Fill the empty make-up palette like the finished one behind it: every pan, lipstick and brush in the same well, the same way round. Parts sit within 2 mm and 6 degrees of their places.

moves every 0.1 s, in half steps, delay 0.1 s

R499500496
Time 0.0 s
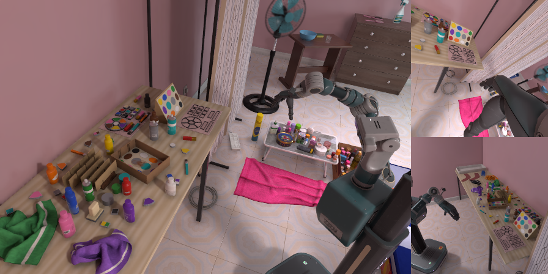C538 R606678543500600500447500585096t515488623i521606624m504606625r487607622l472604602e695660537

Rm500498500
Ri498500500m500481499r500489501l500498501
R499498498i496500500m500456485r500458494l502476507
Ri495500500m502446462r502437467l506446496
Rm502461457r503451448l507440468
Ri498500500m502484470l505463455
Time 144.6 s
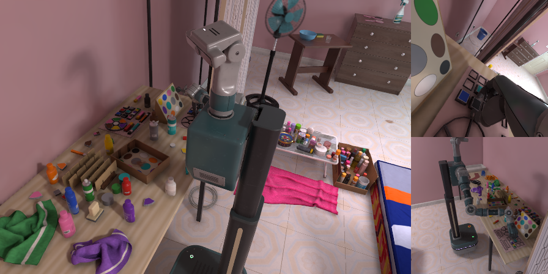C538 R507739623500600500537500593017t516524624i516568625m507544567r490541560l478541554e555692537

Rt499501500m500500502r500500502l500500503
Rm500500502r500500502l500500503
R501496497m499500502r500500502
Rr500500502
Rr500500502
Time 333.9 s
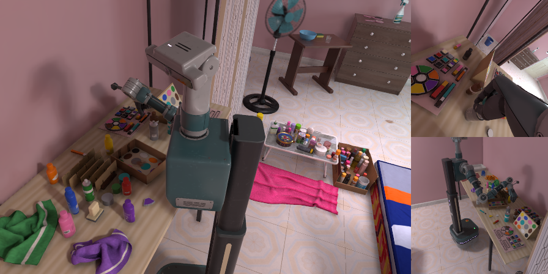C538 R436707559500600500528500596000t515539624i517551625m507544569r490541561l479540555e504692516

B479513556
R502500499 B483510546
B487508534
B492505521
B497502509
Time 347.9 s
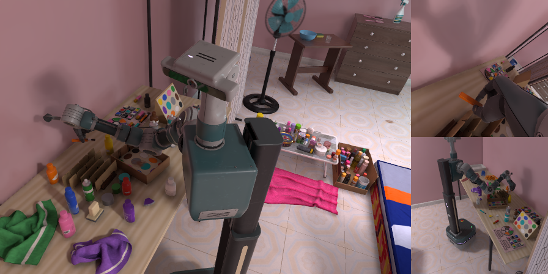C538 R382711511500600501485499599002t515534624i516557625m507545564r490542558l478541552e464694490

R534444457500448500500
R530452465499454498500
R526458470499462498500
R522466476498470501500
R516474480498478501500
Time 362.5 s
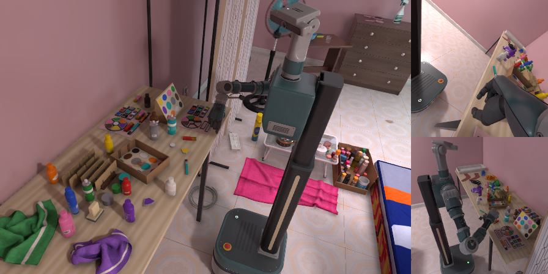C538 R535726563500600500478500402011t515529624i515565626m506543574r490540566l478539560e612687614

R474500427500434500500
R470502428500434500500
R466502429500434500500
R464502430500434500500e382506455
R462502430500434500500e375480468
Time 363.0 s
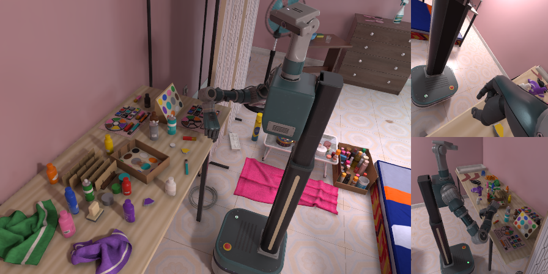C538 R528727545500600500536500407011t515529624i515565626m506543574r490540566l478539560e584696604

R459504434500434500500e371456473
R455504435500434500500e370442465
R453506435500434500500e379444447
R453506434500434500500e386442435
R451508436498436501500e391434427
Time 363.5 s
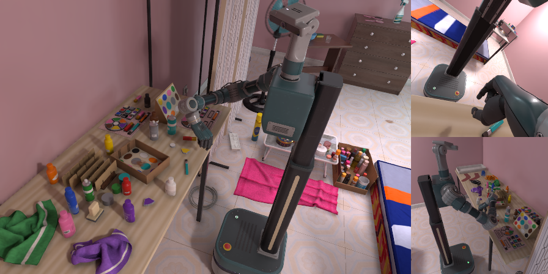C538 R516728528500600500582500442011t515529624i515565626m506543574r490540566l478539560e551687594

R451506441498438501500e398424422
R454508444500442500500e415430415
R458510451501448502500e440454415
R465512459501456502500e462478418
R475518468501466502500e477494432
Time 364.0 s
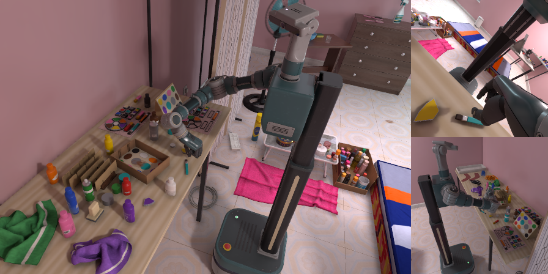C538 R504731514500600500600500492011t515529624i515565626m506543574r490540566l478539560e528671573

R482524477500476500500e487500447
R491524486498488501500
R496518495
R501510497501498502500
hold
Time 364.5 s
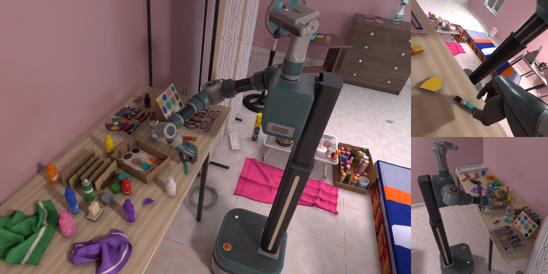C538 R500736509500600500599500510011t515529624i515565626m506543574r490540566l478539560e525671562

hold
hold
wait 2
R503500501
hold
hold
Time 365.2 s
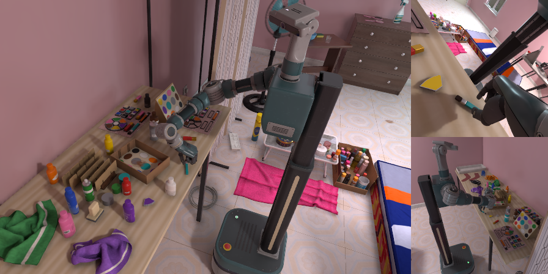C538 R500736509500600500599500511011t515529624i515565626m506543574r490540566l478539560e525671561

hold
R502500499
R498502501
R494506502
R496508501
R500510500
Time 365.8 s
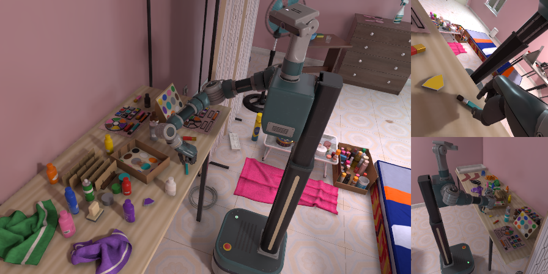C538 R499737509500600500599500511011t515529624i515565626m506543574r490540566l478539560e525671561

R500512500
R502512499
R502512499
R502512499
R502512499
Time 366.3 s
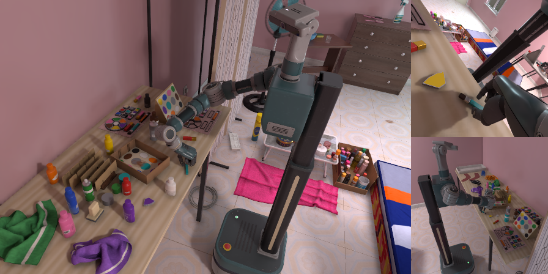C538 R499740509500600500599500511011t515529624i515565626m506543574r490540566l478539560e525672560

R502512499
R502510499
R502500499
hold
Ri499501500
